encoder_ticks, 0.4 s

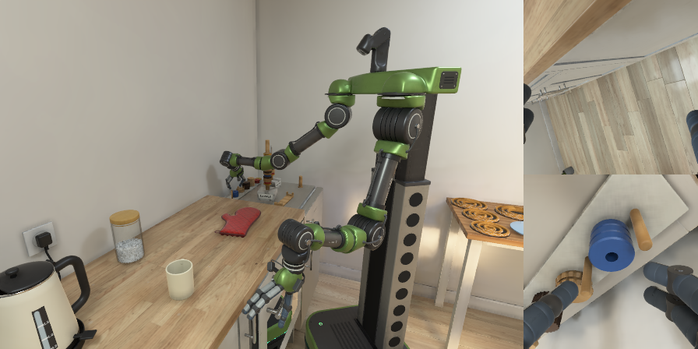R joints 34 44 48 -44 -105 -43, 560 -674 937, 8 -40 -91, 98 20 0, 55, tips 0 -37 145, 12 36 147, -12 36 146. L joints 26 14 99 0 -110 0, 583 463 936, 61 29 -74, -66 -32 -68, 126, tips 0 75 145, 12 -74 147, -12 -74 147. Torso joints 666. Base. Camera 704 1064 1513, -17 -94 -28, -98 18 -1
2429,2554,2592,1544,854,1556,55,0,-37,145,12,36,147,-12,36,146,2344,2204,3171,2051,799,2046,126,0,75,145,12,-74,147,-12,-74,147,666,0,0,2048

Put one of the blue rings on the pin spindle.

2427,2567,2503,1556,908,1611,55,0,-36,146,12,35,147,-12,36,146,2344,2204,3171,2051,799,2046,126,0,75,145,12,-74,147,-12,-74,147,666,0,0,2048
